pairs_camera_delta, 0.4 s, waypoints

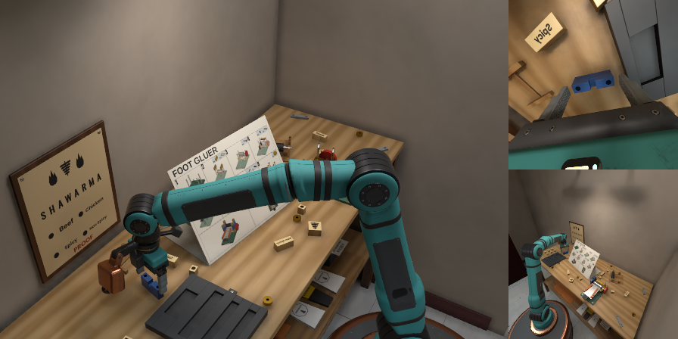R -276 293 1408, -2 82 58, 71 42 -56, 91. Base. Camera 1110, 2 -81 -58

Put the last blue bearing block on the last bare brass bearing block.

position x=+0 y=+10 z=+7 | base forward=+0 left=+0 turn_left=+0.0
